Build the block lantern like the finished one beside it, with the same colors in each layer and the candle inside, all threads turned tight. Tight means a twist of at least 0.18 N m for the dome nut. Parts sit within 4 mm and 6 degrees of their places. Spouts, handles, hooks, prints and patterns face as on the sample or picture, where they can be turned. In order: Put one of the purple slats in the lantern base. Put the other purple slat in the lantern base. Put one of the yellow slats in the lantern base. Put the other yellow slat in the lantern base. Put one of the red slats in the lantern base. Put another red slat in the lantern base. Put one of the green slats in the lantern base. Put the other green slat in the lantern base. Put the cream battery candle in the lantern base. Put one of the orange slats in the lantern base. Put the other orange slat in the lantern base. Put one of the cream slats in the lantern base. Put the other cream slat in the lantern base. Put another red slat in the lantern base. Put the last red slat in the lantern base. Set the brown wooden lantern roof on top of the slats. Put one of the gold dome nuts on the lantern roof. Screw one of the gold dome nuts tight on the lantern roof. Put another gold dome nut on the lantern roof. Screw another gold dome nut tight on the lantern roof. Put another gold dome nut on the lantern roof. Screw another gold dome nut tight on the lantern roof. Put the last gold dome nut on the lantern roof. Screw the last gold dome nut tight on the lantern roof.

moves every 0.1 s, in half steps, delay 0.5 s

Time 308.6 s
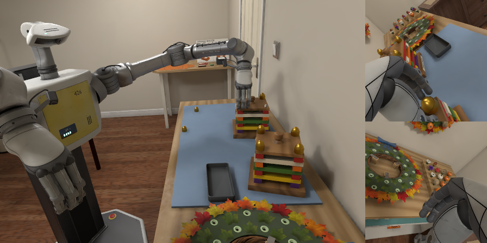C525 R438576335500600500579500439030t515528634i525573635m507574635r489574632e335533322 L556599495500600501496499600036t514476634i525424635m507424635r488423632e484548565

L497498499499406496500
L497498499499400498500
L499498498499396498500t500497500i500502500m500504500r500504500
L500498500501396497500t501494500i500506500m500507500r500508500
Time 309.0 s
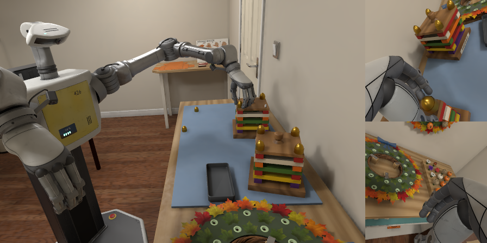C525 R438576335500600500579500439030t515528634i525573635m507574635r489574632e336533322 L556599495498600501431498572036t514476634i525424635m507424635r488423632e476543575

L498498501502408499500t501491500i500509500m500510500e543498436
L498498501502428499500t501491501m500505500r500506499
L498496501502454499500t500501500i500504500m500504500r500505500
L498498501502480499500t500498499i499500500m500502499r500505500
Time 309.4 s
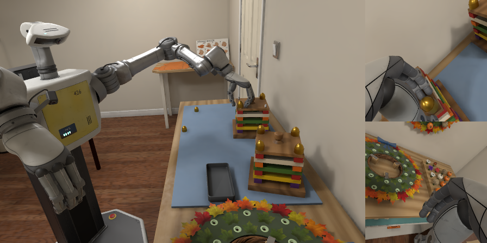C525 R438576335500600500579500439030t515528634i525573635m507574635r489574632e336533322 L556599495499600499400499507035t514475634i525424635m507425635r488424632e479543571

L498498501502508499500t501492497i499503499m500504498r500504500
L498498501502534499500t501487497i499505498
L497498503502562499500t501489497
L496498501500590500500t501488497i500505499m500505499r500501500
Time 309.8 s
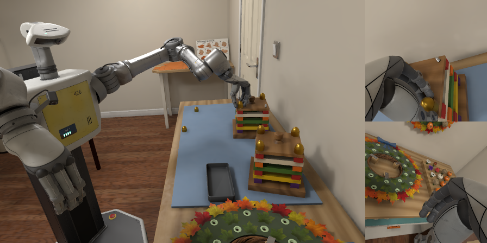C525 R439577335500600500579500439030t515528634i525573635m507574635r489574632e336533322 L556599495500600499410499457022t515469635i525432635m507432636r488432631e485543563

L498498501498606501500t501487496i500507498m500506498
L498498501498610501500t501485496i499508498
L498496501498606501500t501485496m499507498e478490523
L498498501498600501500t501485496
